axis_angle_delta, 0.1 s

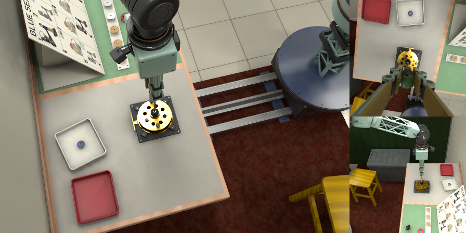R 963 284 208, 0 0 -100, 2 -100 0, 29. Camera 1052 715 1050, -13 -37 -92, -96 27 3

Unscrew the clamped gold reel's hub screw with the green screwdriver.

position: 0.0 0.0 0.3; rotation: 0.03 -0.45 -0.89 1.1; gripper: 0.0
